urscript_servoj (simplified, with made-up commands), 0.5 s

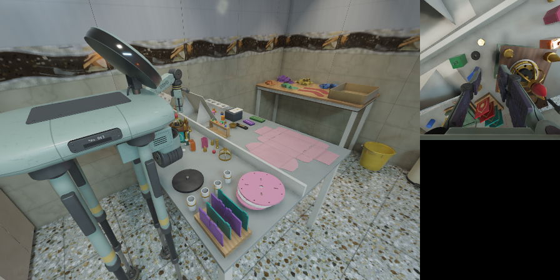R joints -97 111 73 79 72 110 40, 538 439 212, -1 0 -100, -47 -88 0, 34. Torso joints 574. Base. Camera -15 -682 663, 51 70 -51, 79 -61 -4
servoj([-1.6962, 1.9311, 1.2821, 1.3744, 1.2546, 1.9148, 0.7006])
rq_move(183)
set_torso([0.574])
set_base([0.000, 0.000, 0.0000])

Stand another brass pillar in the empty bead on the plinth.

servoj([-1.4016, 1.9485, 1.3809, 1.2560, 1.2550, 1.8567, 0.3634])
set_base([0.000, 0.000, 0.0001])
